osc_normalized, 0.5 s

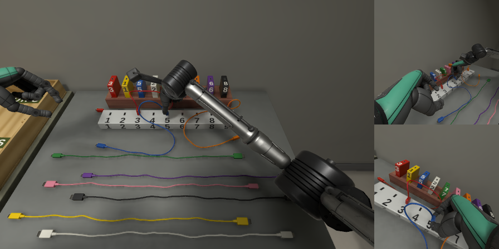R 555 75 97, -2 22 -98, 100 0 -2, 4, tips 15 34 124, 17 61 126, 7 45 63, -11 43 56, -22 41 51. L 419 310 239, 3 -58 -81, -91 31 -26, 12, tips 15 -28 124, 15 -66 125, 6 -44 75, -10 -40 66, -21 -39 60. Base. Head 0 44. Camera 124 0 519, 65 0 -76, 0 -100 0

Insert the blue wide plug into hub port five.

[0.150, 0.032, -0.075, 0.049, 0.005, 0.004, 1.00, 0.003, -0.023, 0.007, -0.003, 0.018, 0.008, 0.000, 0.000, -0.006, 0.000, 0.000, 0.000, 0.000, 0.000, 0.000, 0.000, 0.000, 0.000, 0.000, 0.000, 0.000, 0.74, 0.000, 0.000, 0.000, 0.000, 0.000, 0.000, 0.000, 0.000, 0.000, 0.000, 0.000, 0.000, 0.000, 0.000, 0.000, 0.000, 0.000, 0.000, 0.000, 0.000]
